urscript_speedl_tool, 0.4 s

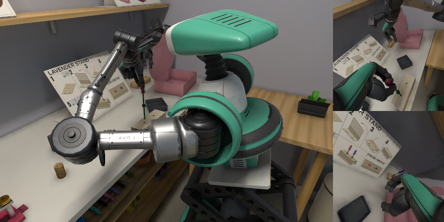R -104 324 1067, 11 99 9, -70 2 71, 35, tips 15 21 124, 24 72 125, 6 72 125, -10 40 66, -21 39 59. L -104 309 782, 23 97 9, 39 -1 -92, 8, tips 15 -33 124, 24 -57 125, 6 -55 125, -10 -42 60, -22 -40 55. Base. Camera 556, -1 49 87, 100 2 0

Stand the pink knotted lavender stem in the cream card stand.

speedl(in_tool([0.000, 0.000, 0.000, 0.00, 0.00, 0.00]), a=5) # right
rq_move(161) # right
set_thumb([0.000, 0.000, 0.000]) # right
set_index([0.000, 0.000, 0.000]) # right
set_middle([0.000, 0.000, 0.000]) # right
set_ring([0.000, 0.000, 0.000]) # right
set_little([0.000, 0.000, 0.000]) # right
speedl(in_tool([-0.004, -0.001, 0.010, 0.00, 0.00, 0.00]), a=5) # left
rq_move(255) # left
set_thumb([0.000, 0.000, 0.000]) # left
set_index([0.000, 0.000, 0.000]) # left
set_middle([0.000, 0.000, 0.000]) # left
set_ring([0.000, 0.000, 0.000]) # left
set_little([0.000, 0.000, 0.000]) # left
set_base([0.000, 0.000, 0.000])
